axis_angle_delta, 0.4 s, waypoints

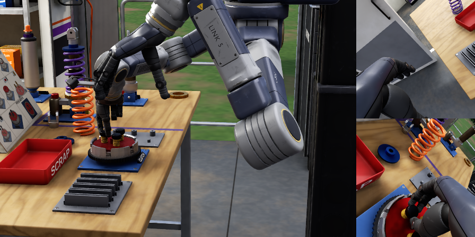R 501 -113 87, 0 -1 -100, 36 -93 1, 12, tips 8 34 122, 24 63 125, 5 60 124, -10 42 56, -22 42 51. L 305 369 328, 0 0 -100, -100 0 0, 96, tips 15 12 123, 21 -106 124, 4 -106 125, -13 -107 122, -28 -104 102. Base. Camera 61 1433 603, 14 -95 -29, -99 -15 -1

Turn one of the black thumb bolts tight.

right position: 0.2 0.1 0.2; rotation: 0.81 -0.11 0.58 0.7; gripper: 1.8; thumb: 0.0 -0.3 0.0; index: 0.0 0.3 0.0; middle: 0.2 0.5 0.1; ring: 0.0 -0.1 0.0; little: 0.1 0.0 0.0
left position: 0.0 0.0 0.0
base: 0.0 0.0 0.0
